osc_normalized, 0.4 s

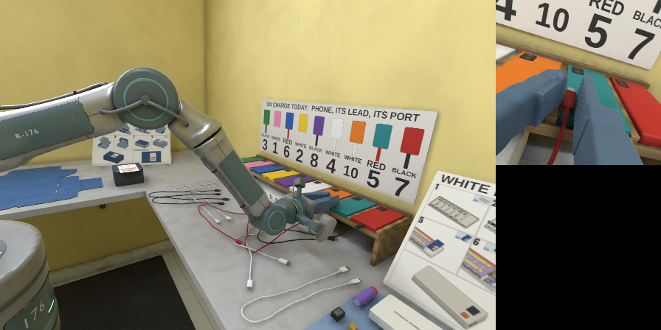R 916 111 127, 94 34 -2, 34 -94 1, 13. Base. Camera 516 -496 426, 20 94 -28, 98 -20 4

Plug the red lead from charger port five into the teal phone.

[-0.009, -0.004, -0.019, -0.006, 0.002, 0.000, 0.77, 0.000, 0.000, 0.000]
